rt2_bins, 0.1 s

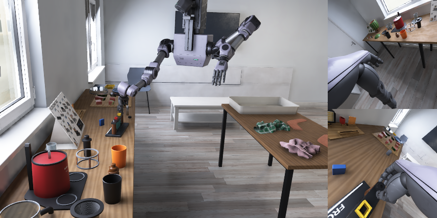R 554 -352 121, 0 0 -100, -82 -58 0, 21, tips 13 28 124, 22 65 125, 5 63 125, -12 43 56, -28 40 51. L 517 347 406, 0 0 -100, -100 0 0, 96, tips 15 12 123, 26 -105 124, 5 -106 125, -16 -106 122, -40 -102 103. Base. Camera 2310 773 743, -88 -39 -28, -41 91 3

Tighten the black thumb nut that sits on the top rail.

0 128 128 129 128 128 147 198 128 127 128 128 128 128 128 128 128 128 128 128 128 128 128 128 128 128 128 128 128 0 128 128 128 128 128 128 128 128 128 128 128 128 128 128 128 128 128 128
